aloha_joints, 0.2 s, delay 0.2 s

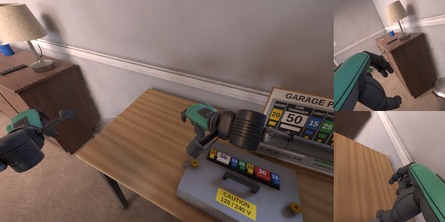R joints 50 62 -59 139 25 -65 51, 437 -103 190, 31 3 -95, 86 42 29, 39, tips 15 9 124, 15 84 126, 6 44 74, -10 40 66, -21 39 60. L joints 2 71 -16 136 -3 -84 101, 467 359 196, 52 17 -84, -57 -66 -48, 48, tips 15 -15 124, 24 -78 125, 6 -78 125, -10 -40 66, -21 -39 60. Torso joints 287. Base. Camera 123 -5 553, 74 -5 -67, -6 -100 1
[0.044, 1.246, -0.277, 2.378, -0.053, -1.470, 1.771, 0.50, 0.015, -0.015, 0.124, 0.024, -0.078, 0.125, 0.006, -0.078, 0.125, -0.010, -0.040, 0.066, -0.021, -0.039, 0.060, 0.871, 1.076, -1.036, 2.433, 0.441, -1.128, 0.882, 0.41, 0.015, 0.009, 0.124, 0.015, 0.084, 0.126, 0.006, 0.044, 0.074, -0.010, 0.040, 0.066, -0.021, 0.039, 0.060, 0.287, 0.000, 0.000, 0.000]

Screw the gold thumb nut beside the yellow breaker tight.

[0.045, 1.246, -0.277, 2.377, -0.053, -1.471, 1.771, 0.50, 0.015, -0.015, 0.124, 0.024, -0.077, 0.125, 0.006, -0.078, 0.125, -0.010, -0.040, 0.066, -0.021, -0.039, 0.059, 0.856, 1.253, -0.996, 2.500, 0.545, -0.867, 0.753, 0.41, 0.015, 0.009, 0.124, 0.015, 0.084, 0.126, 0.006, 0.044, 0.074, -0.010, 0.040, 0.066, -0.021, 0.039, 0.059, 0.287, 0.000, 0.000, 0.001]
